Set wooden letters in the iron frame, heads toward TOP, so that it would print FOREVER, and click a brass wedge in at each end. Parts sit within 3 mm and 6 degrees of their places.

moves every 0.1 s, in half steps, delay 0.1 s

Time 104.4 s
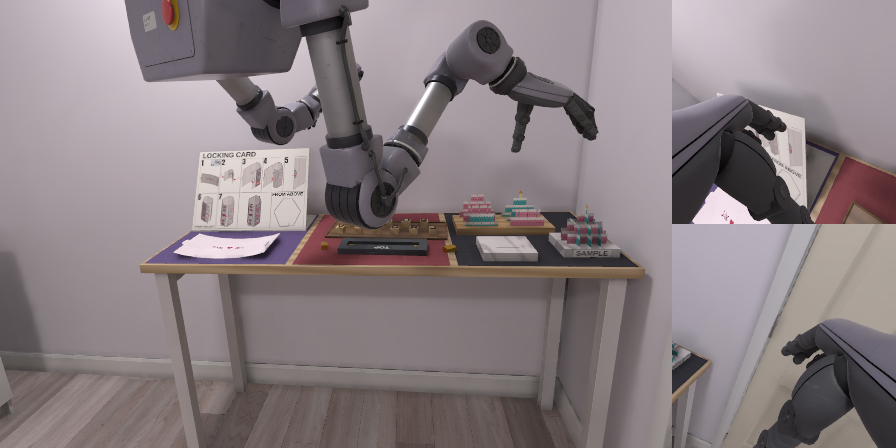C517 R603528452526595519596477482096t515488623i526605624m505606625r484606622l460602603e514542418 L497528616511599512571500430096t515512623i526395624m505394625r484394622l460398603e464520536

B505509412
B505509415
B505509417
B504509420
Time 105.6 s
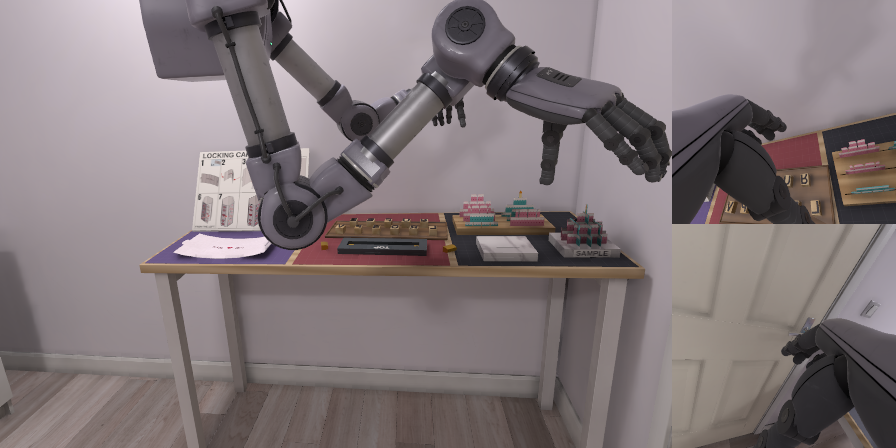C517 R581528377533595501568477430096t515488623i526605624m505606625r484606622l460602603e489542401 L589528573516599503518500402096t515512623i526395624m505394625r484394622l460398603e517520525

B502503474
B501502482
B500501491
hold
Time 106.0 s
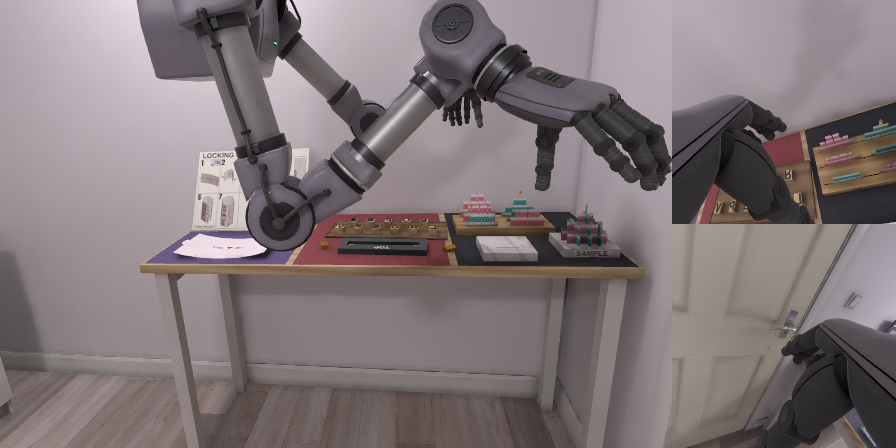C517 R576528370532595498563477425096t515488623i526605624m505606625r484606622l460602603e485542400 L598528565517599502511500401096t515512623i526395624m505394625r484394622l460398603e523520522

hold
hold
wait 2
Lm500501500
Lm500515500r501508501l500501501
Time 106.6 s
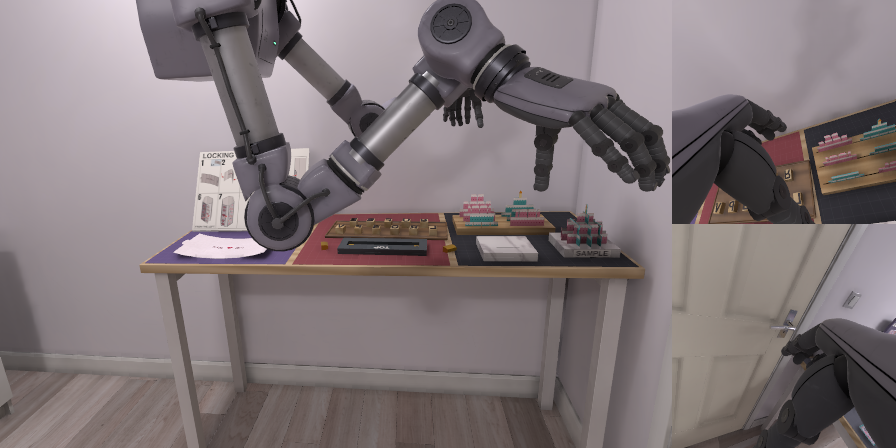C517 R576528370532595498563477425096t515488623i526605624m505606625r484606622l460602603e485542400 L598528565517599502511500401096t515512623i526395624m505394625r484394622l460398603e523521522

Lm500547485r503538496l504520506
Lm500554465r505562470l511551497
Li500501500m500540454r504551450l512560470
Lm500516466r501525455l507538452
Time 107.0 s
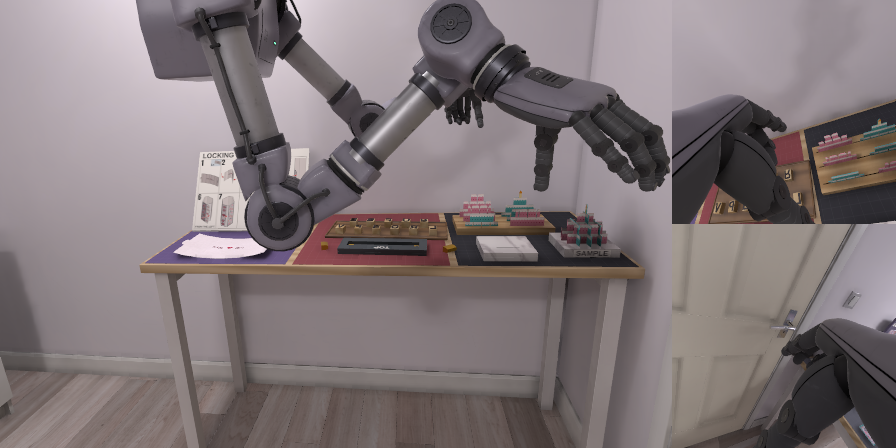C517 R576528370532595498563477425096t515488623i526605624m505606625r484606622l460602603e485542400 L598528565517599502511500401076t515512623i526395624m505448600r489449604l469438606e523521522

Lr500504475l502512465
Lm500501495l500501486
Lr500499496l500500495
L499506503501500502500t500497501i499507501m500500499
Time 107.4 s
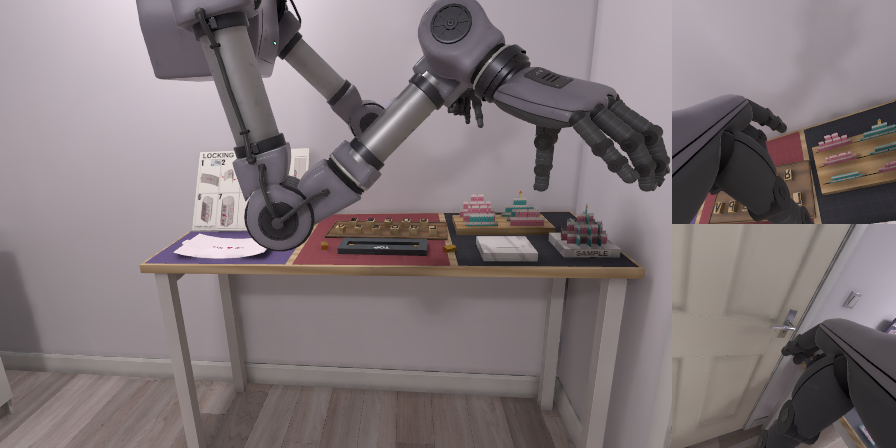C517 R576528370532595498563477425096t515488623i526605624m505606625r484606622l460602603e485542400 L598528565517599502511500401071t515512623i526396624m505456575r489460567l473463563e523521522

L495518510501502504500t500493501i499511501r500500499l500499498
L488538521502504508500t500491501i499512501
L480560531504506511500t500490500i499511500
L475576539504506513500t500490500i500505500
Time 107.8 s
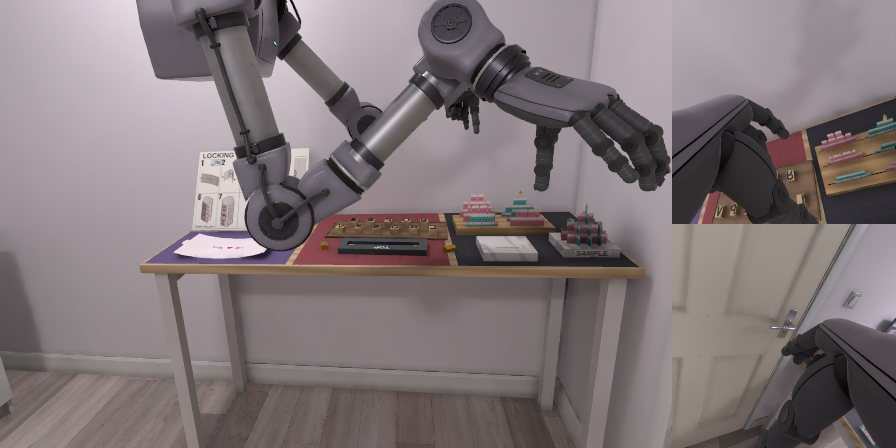C517 R576528370532595498563477425096t515488623i526605624m505606625r484606622l460602603e485542400 L596533567513599503509502400057t515504624i525408626m505456574r489460566l473463560e521522523

L466586546505506517500t500489500i500504500
L461588550505508517500t500494500i500504500
L455590550505508517500t500498500i500501500
L452584548505508515500t500486499i499514499m500500499r500500499l500500499
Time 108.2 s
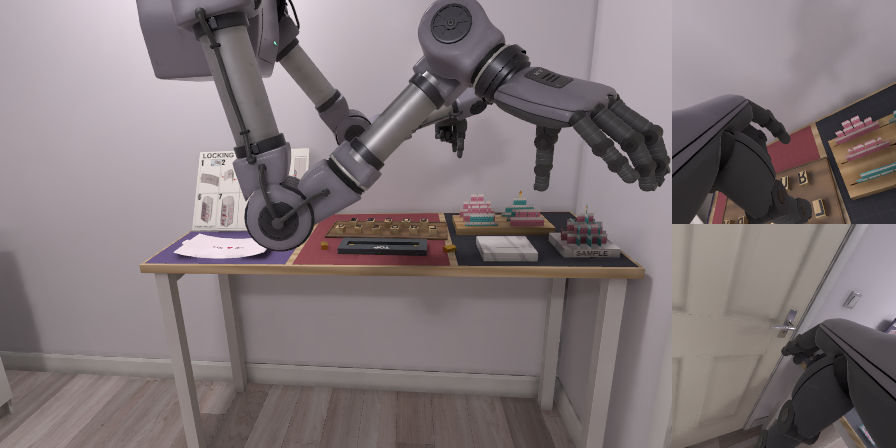C517 R576528370532595498563477425096t515488623i526605624m505606625r484606622l460602603e485542400 L588551577501600506504506400043t515493624i524415626m505456574r489460566l473463560e514526528

L450582549503506516500t500499500i500501500m500501500r500500501
L445582551503506518500t500495500i500505500r500500501
L442578549503508518500t500505500i501495500m500500501
L438576549503508516500
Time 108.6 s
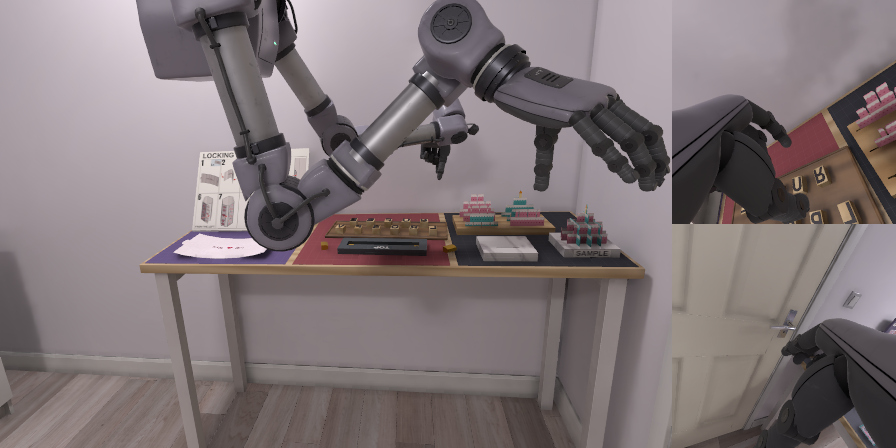C517 R576528370532595498563477425096t515488623i526605624m505606625r484606622l460602603e485542400 L577568588489599509498508400034t515488624i523420626m505457574r489460567l473463559e505530535

L434572550503506516500t500503500r500500499l500500501
L429568549503506516500
L427564548501506516500
L427558548500506515500
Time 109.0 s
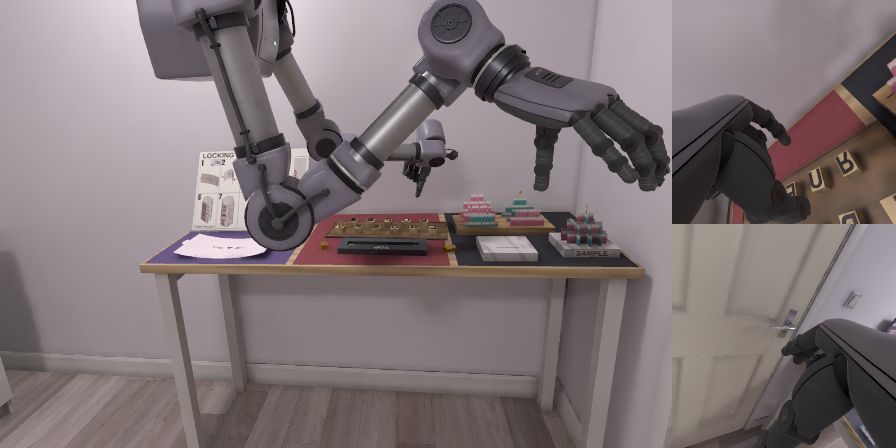C517 R576528370532595498563477425096t515488623i526605624m505606625r484606622l460602603e485542400 L563583598478597511492510401039t515491624i524417625m505457575r489460566l473463560e495532540

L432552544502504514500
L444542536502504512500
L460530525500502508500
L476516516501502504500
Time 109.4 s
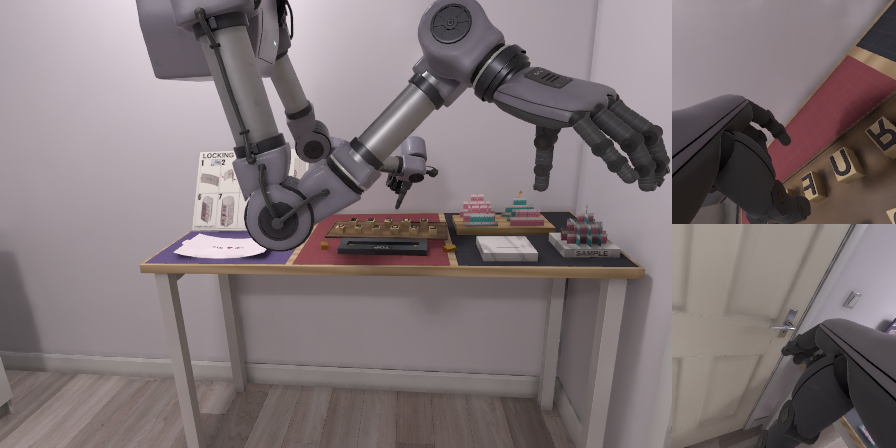C517 R576528370532595498563477425096t515488623i526605624m505606625r484606622l460602603e485542400 L549593607469594512488509401039t515491624i524417625m505457575r489460566l473463560e487533545

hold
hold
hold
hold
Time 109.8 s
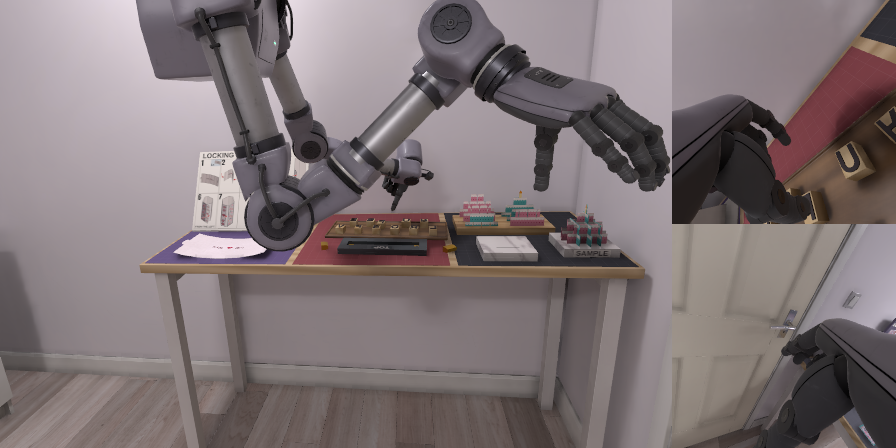C517 R576528370532595498563477425096t515488623i526605624m505606625r484606622l460602603e485542400 L547594608468594513487510401039t515491624i524417625m505457575r489460566l473463560e485533546

L496514495t500496500i500504500
L491530492498500501500t500492500i499507500
L487546492t500490500i499510500
L486550494t500490500i499510500
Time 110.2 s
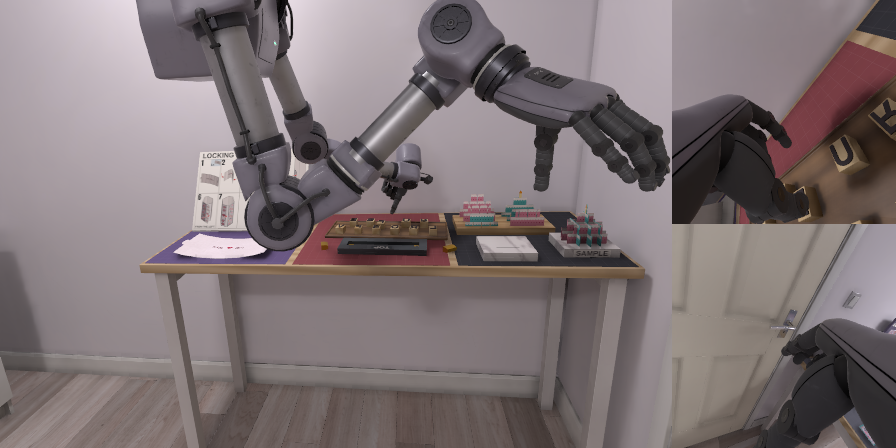C517 R576528370532595498563477425096t515488623i526605624m505606625r484606622l460602603e485542400 L546599607468594512487509401031t515485624i523422625m505457575r489460566l473463560e485534545

L487548498t500491500i499511500
L487542500t500492500i500504500
L490530503t500498500i500504500
L494518502t500497500
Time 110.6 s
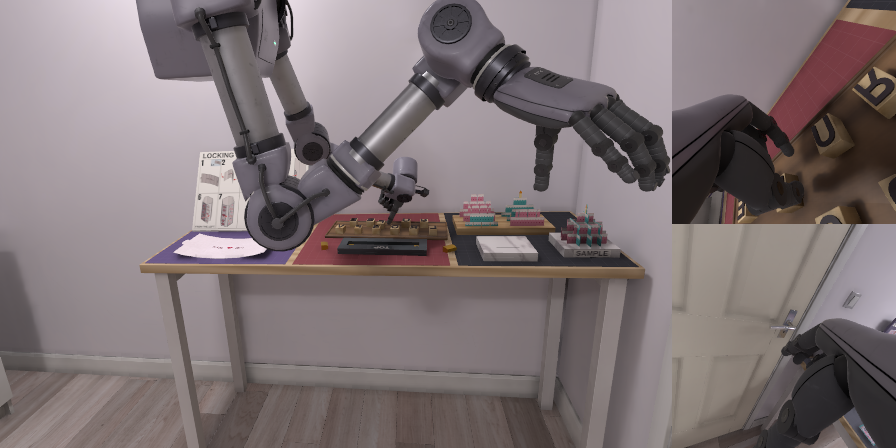C517 R576528370532595498563477425096t515488623i526605624m505606625r484606622l460602603e485542400 L543608607468594512487509401015t515475624i522432625m505457575r489460566l473463560e487534543

Lt500497499i500505499m500500499l500500499
L500502500t500499500i500501500
Lt500499500i500501500
Lt500493498i499507498m500500498r500500499l500500499
